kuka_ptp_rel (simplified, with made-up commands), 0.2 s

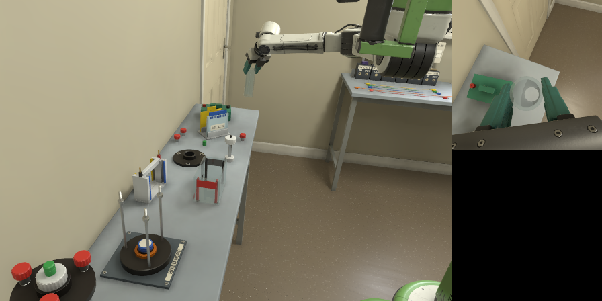R joints 83 85 -97 76 57 -58 -123, 809 -597 233, 36 -46 -81, -80 -60 -1, 44. Torso joints 547. Base. Camera 546 929 619, 20 -86 -46, -97 -25 5

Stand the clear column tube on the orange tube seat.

PTP_REL {A1 4.57, A2 -0.77, A3 0.22, A4 12.39, A5 -6.13, A6 -3.03, A7 7.97}
GRIP(39.3)
